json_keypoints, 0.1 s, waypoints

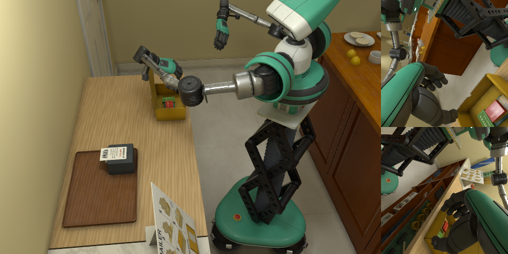R 498 -207 1122, 21 41 -89, -82 57 7, 51, tips 15 13 124, 21 79 125, 4 80 126, -13 80 122, -27 83 110. L 504 203 1124, 20 -42 -89, 83 55 -8, 53, tips 15 -13 125, 21 -80 126, 4 -81 126, -13 -81 121, -27 -83 109. Base. Camera -447 1352 2126, 44 -61 -66, -81 -59 0
{"right": {"points": [473.2, -256.5, 1228.8, 527.3, -227.2, 1119.8, 469.0, -186.6, 1125.0], "thumb": [15.2, 13.4, 124.2], "index": [21.4, 79.4, 125.5], "middle": [4.1, 79.8, 125.7], "ring": [-12.7, 80.3, 121.7], "little": [-27.1, 82.6, 109.6]}, "left": {"points": [479.9, 253.6, 1230.1, 533.8, 223.2, 1121.0, 473.5, 183.2, 1126.5], "thumb": [15.3, -13.0, 124.7], "index": [21.0, -80.2, 125.5], "middle": [4.3, -80.8, 125.6], "ring": [-12.8, -81.0, 121.4], "little": [-27.0, -83.2, 109.3]}, "base": [0.0, 0.0, 0.000]}

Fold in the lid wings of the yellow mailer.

{"right": {"points": [474.3, -255.0, 1227.3, 528.5, -226.4, 1118.1, 470.3, -185.4, 1123.3], "thumb": [15.2, 13.1, 124.2], "index": [21.4, 79.6, 125.5], "middle": [4.1, 79.0, 125.7], "ring": [-12.6, 79.7, 121.7]}, "left": {"points": [481.2, 253.6, 1229.6, 535.2, 223.8, 1120.4, 474.7, 182.7, 1126.3], "thumb": [15.4, -13.1, 124.8], "index": [21.1, -80.0, 125.5], "middle": [3.4, -81.4, 125.5], "ring": [-12.9, -81.2, 121.4], "little": [-27.1, -83.4, 109.3]}, "base": [93.0, -89.7, 0.312]}
